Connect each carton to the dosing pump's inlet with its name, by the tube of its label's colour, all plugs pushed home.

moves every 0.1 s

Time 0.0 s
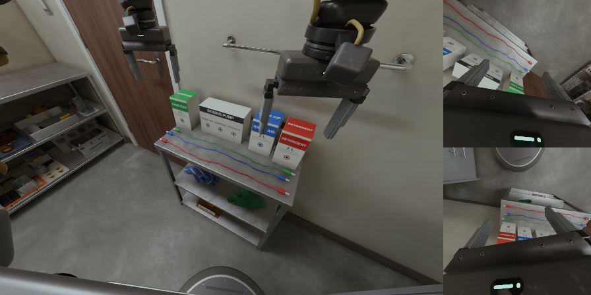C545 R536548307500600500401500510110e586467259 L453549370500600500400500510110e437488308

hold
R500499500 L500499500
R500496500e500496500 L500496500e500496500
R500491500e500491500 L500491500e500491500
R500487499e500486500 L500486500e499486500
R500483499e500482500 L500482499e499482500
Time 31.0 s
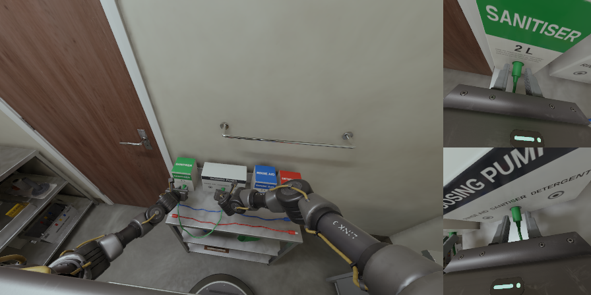C545 R504705365489572569596526487032e559610304 L445705370510565575599500487032e404639267

R515469476495506499500 L494467477495492500500
R527465472492509499500 L493463475490487501500
R543469469489514499500 L493468476486483500500
R557476471486517500500 L493478480484480500500
R568485472485520500500e548517480 L493488483484478498500
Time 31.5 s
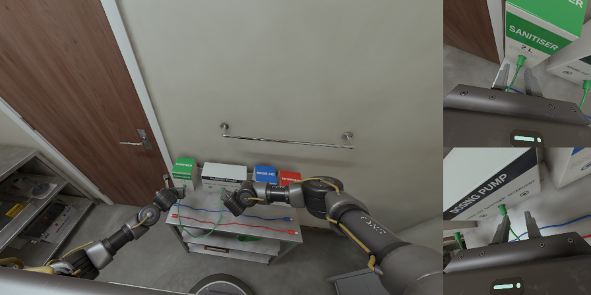C545 R518691351501581558592522468032e580608305 L442690359495576564600499509032e400639262

R572492474486523500534e539518477 L493494486485476498534
R572498475488525499500e529517478 L494499487487474497500
R571502476490527498500e523512482 L494500489490473497500
R569505479492528497500e518499494 L494504490493473497500
R565507481494528496500e515480511 L494505492496473498500
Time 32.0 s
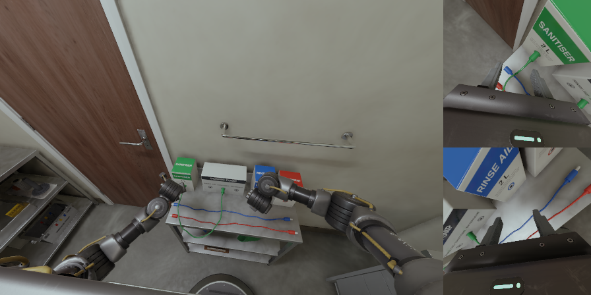C545 R551689340521590539572513432066e595614297 L439689353477587543588500548066e407641267

R562508483496529495500e511468521 L494508494498472499500
R561509484497529494500e507468521 L494509495500472501500
R559511485497530493500e503477514 L494511495501472502500
R555513486497529493500e500485510 L495512495501473502500
R547514488497526493500e496489508 L496513496501475502500
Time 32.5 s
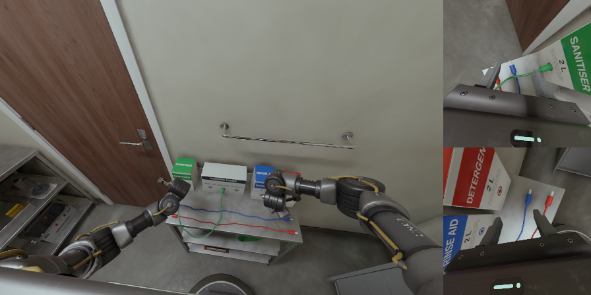C545 R576693334540589522539505408066e599602304 L437693351462587530561500579066e410637277

R539514491498522494500e493492508 L498514498501478502500
R529513495498518495500e489495507 L498514500501482503500
R520513498498514496500e487499506 L498514500501486502500
R511512500499510497500e486501504 L499512501501490502500
R506510501500507498500e487502503 L500510501501494501500
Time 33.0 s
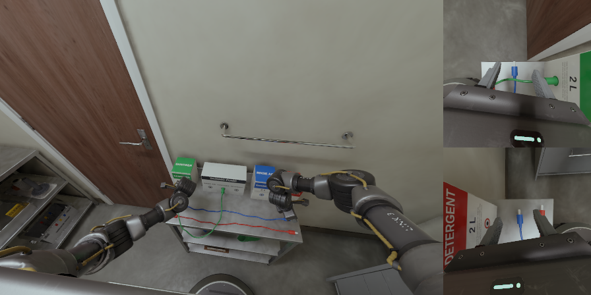C545 R592700331552585504507500400066e594600307 L435700350451585517532500595066e417637283

R502505501 L500505501500497501500
hold
hold
R500500500
R500500500500500500466 L500500500500500500467
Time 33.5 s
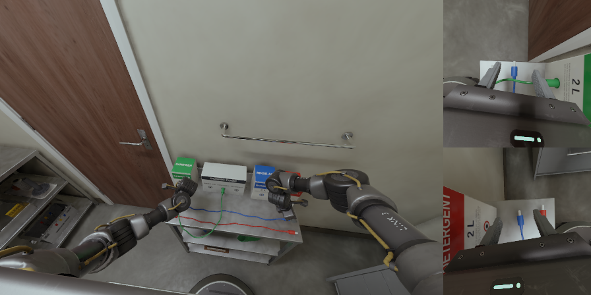C545 R592702331553585502504500400066e592601307 L435702350449585516530500595066e420637284

R499503500500500496500 L499502500499500497500
R498508500500499491500 L498505501498501492500
R496518499500499488500 L496511501496501487500
R496530499501499487500 L494518501495501484500
R497534499501500490500 L494525499495501486500
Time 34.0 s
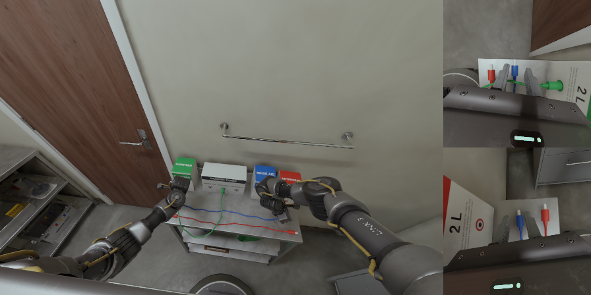C545 R592710331565576503505500400032e578608305 L434707351465593511531500595033e423641277

R498531500 L496529499497501491500
R500522500 L500529499500500498500
R500516500500499500469 L505527499502500503500
R500510500 L506519499504500509500
L506510499505500514500
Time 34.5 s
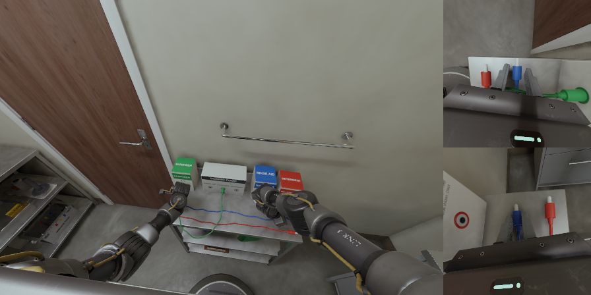C545 R591718331567574503506500400018e564618299 L434719350463592512531500595033e431643276

L504503499506500518500
L503500499506500520500
L502499499505500517500e518494516
L502499499504500514500
L502500499503500510500
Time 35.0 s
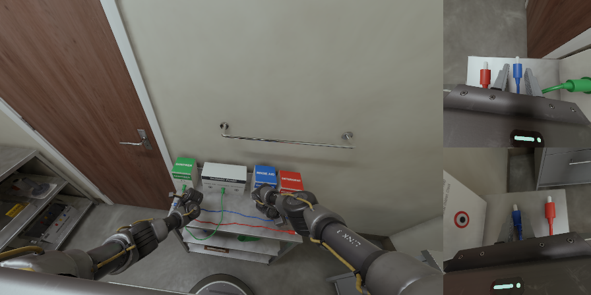C545 R591718332567574504506500400017e563618299 L435718350440578519531500595033e436640283

L501499500502501507500
L501500500501501504500
hold
hold
L501500499499500500468
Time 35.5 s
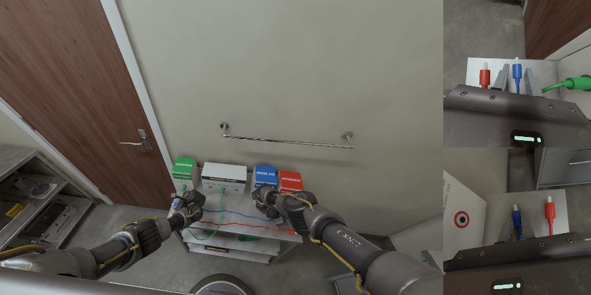C545 R591718332567574504506500400017e564618299 L435718350436574521531499595033e439639285

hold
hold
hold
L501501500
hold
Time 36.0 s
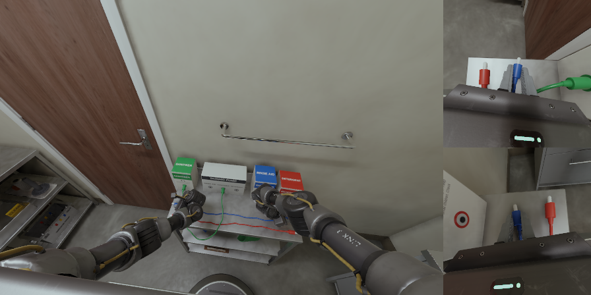C545 R591718332567574504506500400017e564618299 L435718350436574521531500595018e439639285

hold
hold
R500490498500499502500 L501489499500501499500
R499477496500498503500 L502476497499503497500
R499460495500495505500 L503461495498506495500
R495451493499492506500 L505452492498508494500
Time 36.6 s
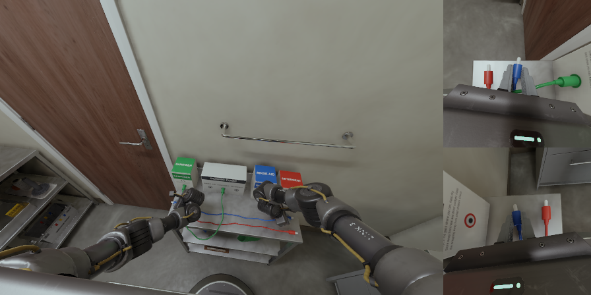C545 R591713330565576505508500400018e576611303 L436713349438576522533500594019e430638284

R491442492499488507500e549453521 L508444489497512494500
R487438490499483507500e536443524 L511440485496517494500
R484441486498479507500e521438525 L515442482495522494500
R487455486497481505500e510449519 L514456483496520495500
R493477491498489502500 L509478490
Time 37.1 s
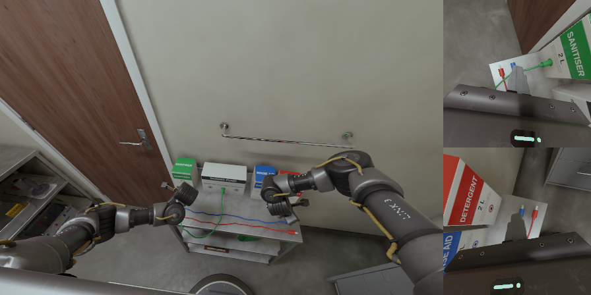C545 R584686325552583520535501406000e591587314 L442685343455583533559500581000e404626292

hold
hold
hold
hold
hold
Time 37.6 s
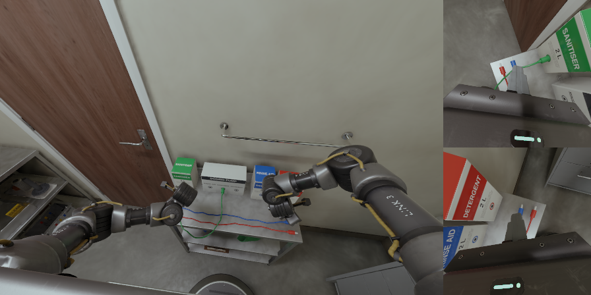C545 R584684324551583521538500408000e591585314 L443684342456584533561500579000e403626292

R504508500500505500540e498501500 L496508502500495500540
R509518503500510501540e499507498 L493517505500490499540
R515529505500516501540e500514495 L489528509499485499540
R517533506499519502540 L487533510499482499540
R515531505500518501540 L487532509499483499540
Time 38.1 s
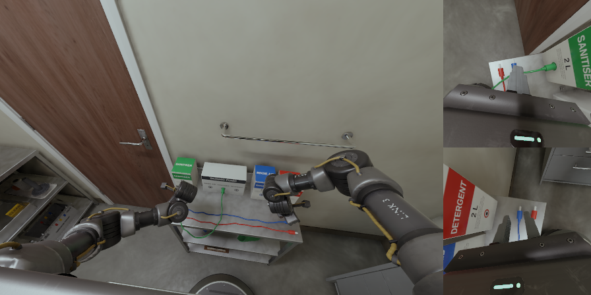C545 R588693326553584512521500402036e590589313 L439693345452584525546500589005e411632288

R512525503500515501529 L489527506500485499540
R508518501500510501500 L492519504501490499540
R506512502500507501500 L494513503501493500532
R503507501500504501500 L497506502500496500500
L499502501
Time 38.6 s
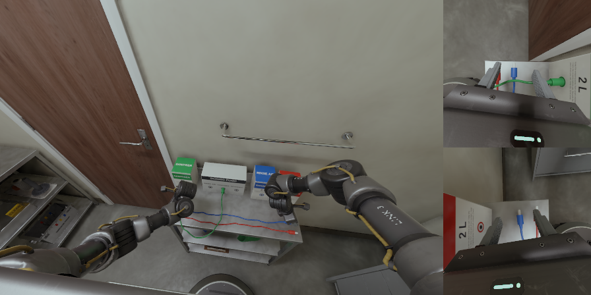C545 R592702327553585502504500400065e590595311 L435702347450585516531500595066e421637284

L500500500500500500500
hold
hold
hold
hold
hold
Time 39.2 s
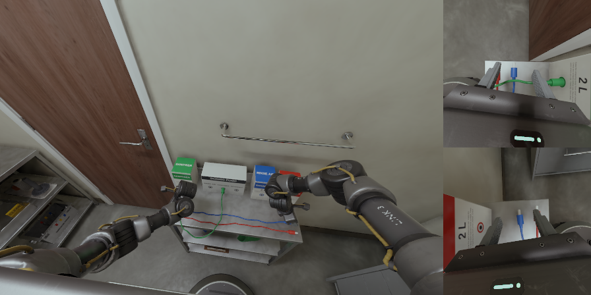C545 R592702327553585502504500400065e590595310 L435702347450585516531500595066e421637284

R499500500
hold
hold
hold
R499505499500500494466 L499503500499499495467
R498511499500500488500 L498508500497499490500
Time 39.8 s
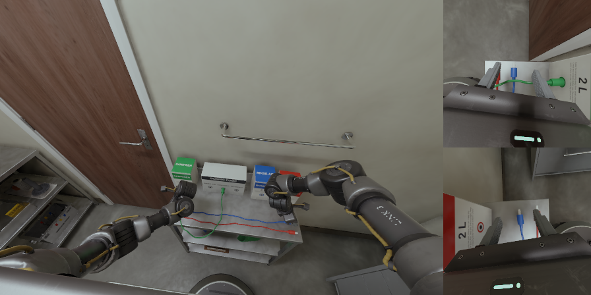C545 R592702327554584502504500400063e588596310 L435702347451586516531500595066e421638283

R496523498501499486500 L496515500495498485500
R496531500501499488500 L495521500495498484500
R498533500501499493500e462539478 L495526499496498488500
R499528500e475531479 L498529498498499493500
R501520500e488521484 L503528499501500500500
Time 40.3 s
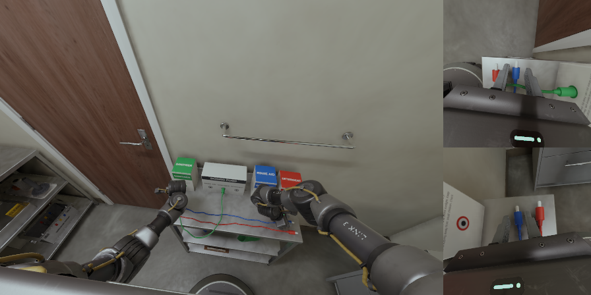C545 R591715327567574503505500400031e569613303 L433712347469595508528501596033e432644273

R500514500500500500469e492514489 L506525499502500506500
R500507500e496507495 L507516499504500512500
Re499503498 L506507499505500516500e513495514
L504501499506500519500
L503499499506500519500
